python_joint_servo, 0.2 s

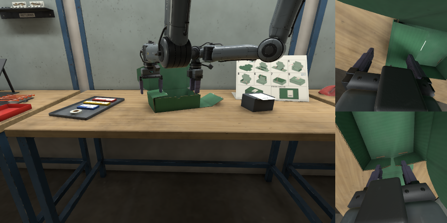R joints 2 -1 -25 91 -7 -92 -49, 408 -61 88, 1 0 -100, 99 -15 1, 56. L joints 4 -1 -5 91 -11 -95 7, 453 193 101, 0 0 -100, -16 -99 0, 94. Torso joints 652. Base. Camera -443 521 323, 85 -40 -34, -43 -90 -2
right.servo_j([0.040, -0.022, -0.443, 1.581, -0.123, -1.613, -0.852])
right.gripper.move(0.056)
left.servo_j([0.068, -0.020, -0.080, 1.590, -0.200, -1.662, 0.122])
left.gripper.move(0.094)
torso.move(0.652)
base.move(0.000, 0.000, 0.000)

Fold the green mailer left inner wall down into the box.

right.servo_j([0.039, -0.022, -0.443, 1.577, -0.123, -1.609, -0.852])
left.servo_j([0.070, -0.006, -0.093, 1.517, -0.194, -1.588, 0.130])
